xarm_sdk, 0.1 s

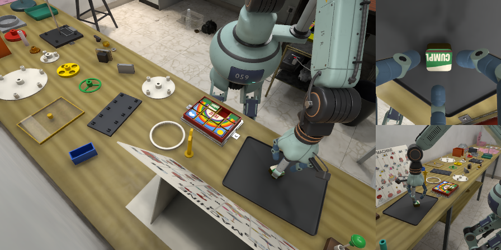R 514 60 57, 0 0 -100, -14 -99 0, 45, tips 0 -31 147, 26 15 147, -27 15 146. Base. Camera 850 -203 609, -63 -3 -78, -10 99 4
arm.set_servo_cartesian([514.1, 60.0, 56.5, 179.9, 0.2, -8.0])
arm.set_gripper_position(272)
arm.move_thumb(0.0, -31.0, 146.7)
arm.move_index(26.4, 15.2, 146.6)
arm.move_middle(-26.8, 15.1, 146.1)
base.move(0.0, 0.0, 0.0)

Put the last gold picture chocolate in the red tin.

arm.set_servo_cartesian([515.1, 59.7, 48.5, 180.0, 0.2, -8.0])
arm.move_thumb(0.0, -31.0, 146.8)
arm.move_index(26.4, 15.4, 146.5)
arm.move_middle(-26.9, 15.1, 146.1)
base.move(-0.1, -0.1, 0.0)
